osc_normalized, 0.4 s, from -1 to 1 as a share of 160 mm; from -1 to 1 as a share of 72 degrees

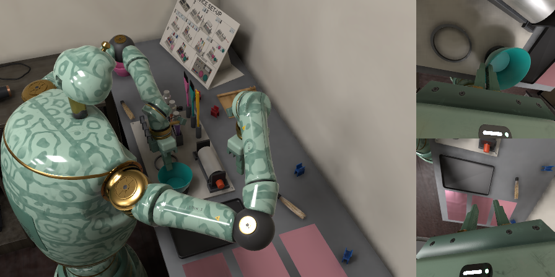R 381 -334 262, 0 0 -100, 100 3 0, 34. L 318 -52 71, -5 -24 -97, -20 -95 25, 4. Base. Camera -234 -864 1160, 47 53 -70, 75 -66 0

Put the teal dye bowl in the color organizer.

[0.000, 0.000, 0.000, 0.000, 0.000, 0.000, 0.38, -0.011, -0.017, -0.067, -0.005, 0.005, 0.000, 0.91, 0.000, 0.000, 0.000]
